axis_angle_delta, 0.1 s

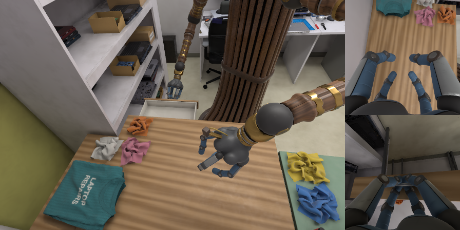R 394 -317 705, 67 29 -69, 17 84 52, 0, tips 0 -12 178, 9 -2 177, 3 6 177, -9 0 178. L 759 364 1099, 35 -39 -85, -13 -92 37, 59, tips 0 39 179, 40 0 179, 0 -39 179, -40 0 179. Base. Camera 1010 542 1699, -38 -55 -74, -74 66 -11

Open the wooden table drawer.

right position: -1.0 -0.3 0.4; rotation: -0.16 0.81 -0.56 0.9; thumb: 0.0 2.3 -1.6; index: -3.2 0.1 -2.5; middle: -0.3 -3.1 -2.5; ring: 3.3 -0.1 -2.7
left position: 0.0 0.0 0.0; rotation: -0.89 -0.44 -0.06 0.1; gripper: 5.9; index: 0.0 0.0 0.0; middle: 0.0 0.0 0.0; ring: 0.0 0.0 0.0
base: 0.0 0.0 0.0
